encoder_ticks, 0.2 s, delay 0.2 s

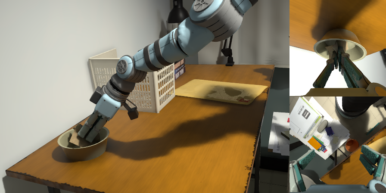R joints 33 0 80 0 -113 0, 454 -212 150, 0 0 -100, 0 100 0, 120. L joints 13 45 37 23 -29 50, 346 690 55, 35 55 -76, -91 39 -13, 2. Torso joints 426. Camera -419 757 395, 90 -29 -32, -33 -94 -10
2424,2048,2955,2048,765,2048,120,2198,2556,2467,2308,1715,2613,2,426

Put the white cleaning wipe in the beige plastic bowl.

2424,2048,2956,2048,764,2048,120,2173,2570,2515,2319,1685,2631,49,426
